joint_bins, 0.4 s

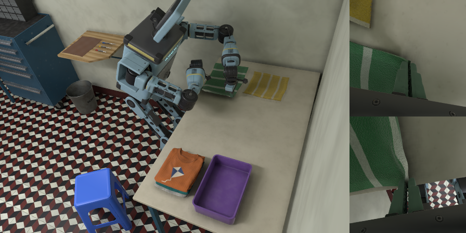R joints 91 -2 -93 109 -116 90 -71, 285 108 820, 0 10 -99, 0 -99 -10, 4. L joints 110 22 -102 89 -97 81 70, 512 105 822, -1 11 -99, 2 -99 -11, 2. Torso joints 416. Base. Camera 998 -1267 2118, -41 58 -70, 88 46 -13

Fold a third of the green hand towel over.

132 158 130 160 133 131 130 0 127 102 135 108 133 133 132 0 128 128 128 128
